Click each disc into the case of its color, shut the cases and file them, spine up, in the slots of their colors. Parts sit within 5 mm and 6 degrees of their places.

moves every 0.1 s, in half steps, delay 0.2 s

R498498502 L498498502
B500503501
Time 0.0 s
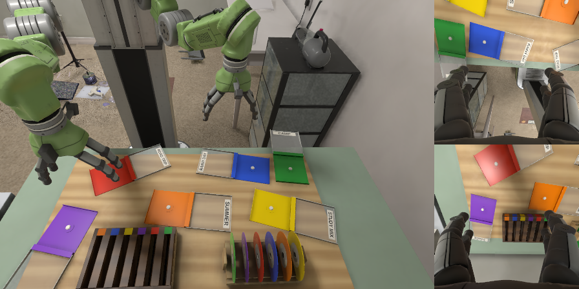C548 R428613323500600500600500508126t518426647i518574647m482574647r482426647e392566390 L514613379500600500400500492126t518574647i518426647m482426647r482574647e471576438

B500510503
B499519505
B498529507
B498537510
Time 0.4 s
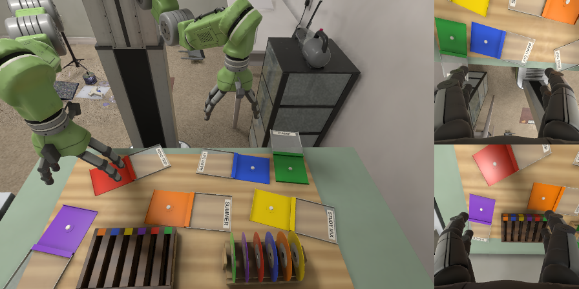C548 R432613323500600500600500509126t518426647i518574647m482574647r482426647e397566390 L518612380500600500400500491126t518574647i518426647m482426647r482574647e475576439

B498545512
B497550514
B496555514
B496557515
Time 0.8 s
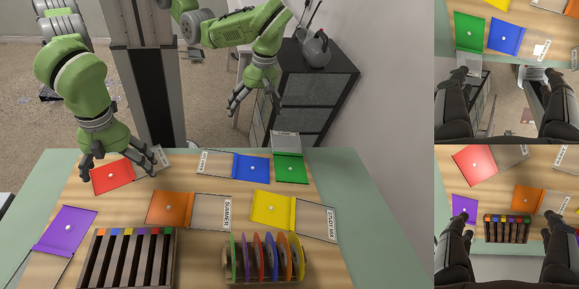C548 R452612326500600500599500512126t518426647i518574647m482574647r482426647e411566391 L536613386500600500401500488126t518574647i518426647m482426647r482574647e488576442

B497558515
B497557516
B497555515
B497551514
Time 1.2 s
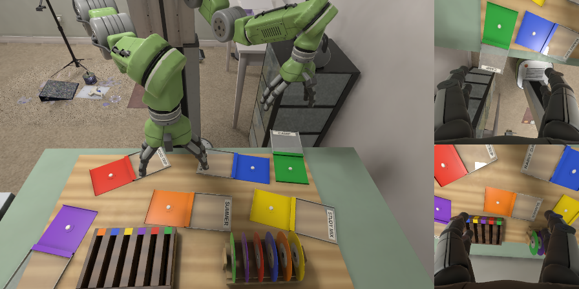C548 R487612333500600500599500517126t518426647i518574647m482574647r482426647e445566396 L568613397500600500401500483126t518574647i518426647m482426647r482574647e520576451

B497545512
B498538510
B499530508
B499521505
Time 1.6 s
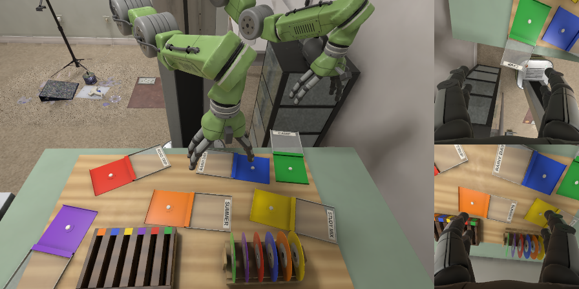C548 R512613339499600500598501521126t518426647i518574647m482574647r482426647e467566400 L591613406499600500402499480126t518574647i518426647m482426647r482574647e539576458

B499511503
hold
hold
hold
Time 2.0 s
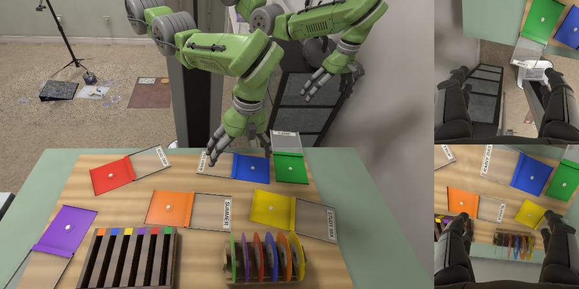C548 R519613340500600500598500522126t518426647i518574647m482574647r482426647e474566402 L597613408500600500402500478126t518574647i518426647m482426647r482574647e545575461

hold
hold
hold
hold
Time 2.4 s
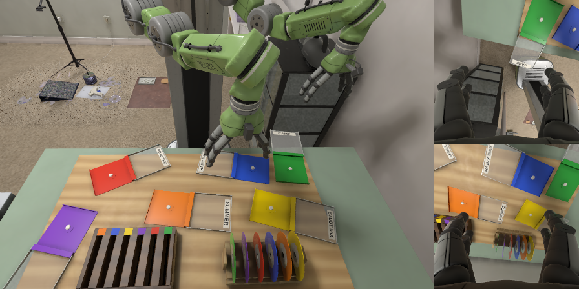C548 R518613340500600500598500522126t518426647i518574647m482574647r482426647e474566402 L596613408500600500402500478126t518574647i518426647m482426647r482574647e545576460

hold
hold
L496498502
R498506502e502508498 L498506502e502508498
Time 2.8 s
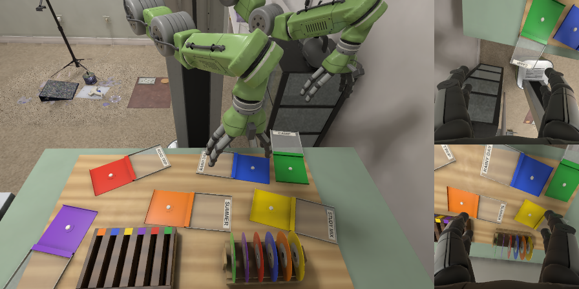C548 R519613340500600500598500522126t518426647i518574647m482574647r482426647e474566402 L596613408500600500402500478126t518574647i518426647m482426647r482574647e546576460

R500522502e502522498 L500522502e502524498
R500538502e500538498 L498538502e500538498
R498548502e500546498 L498548502e500548500
R496556502e500552500 L498554502e500554500
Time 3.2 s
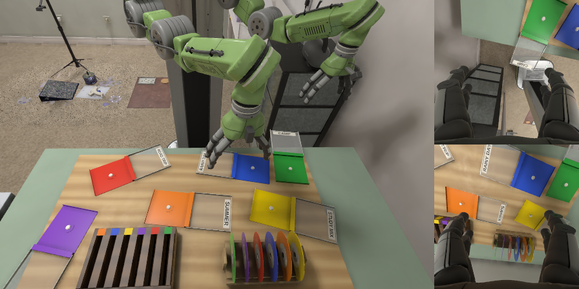C548 R518616340500600500598500522126t518426647i518574647m482574647r482426647e474568402 L596616408500600500402500478126t518574647i518426647m482426647r482574647e546578460

R496550502e500550500 L498550502e500550498
R498544502e500546498 L498542502e502546498
R498542502e502544498 L498542502e502544498
R498542502e500544498 L498542502e500544498
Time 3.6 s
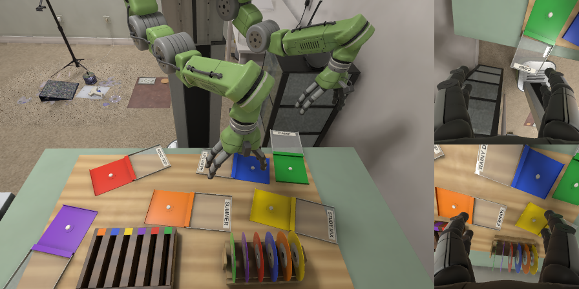C548 R518627340500600500598500522126t518426647i518574647m482574647r482426647e474579402 L596628408500600500402500479126t518574647i518426647m482426647r482574647e545589461

R498538502e500542498 L498538502e500542498
R498528502e502534498 L498528502e502534496
R498512502e502518498 L498514502e502518496
hold
